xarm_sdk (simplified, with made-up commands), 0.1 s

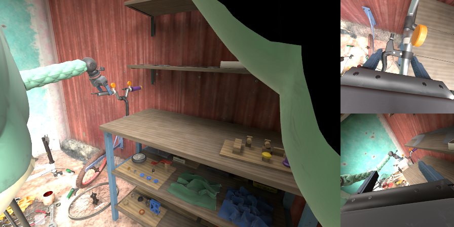R 741 -53 1305, 3 100 -7, 94 -5 -33, 110. L 693 793 984, 49 9 -86, 20 -98 0, 78. Base. Camera 153 -271 1183, 72 63 -29, 66 -75 3
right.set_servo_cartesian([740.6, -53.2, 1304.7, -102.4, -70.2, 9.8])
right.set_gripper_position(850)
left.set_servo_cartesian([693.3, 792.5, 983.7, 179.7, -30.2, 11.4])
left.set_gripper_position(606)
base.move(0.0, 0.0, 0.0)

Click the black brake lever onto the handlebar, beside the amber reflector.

right.set_servo_cartesian([740.6, -53.3, 1304.7, -102.2, -70.3, 9.6])
left.set_servo_cartesian([709.3, 795.7, 984.8, 179.8, -30.4, 11.4])
left.set_gripper_position(529)
base.move(0.0, -0.1, 0.0)
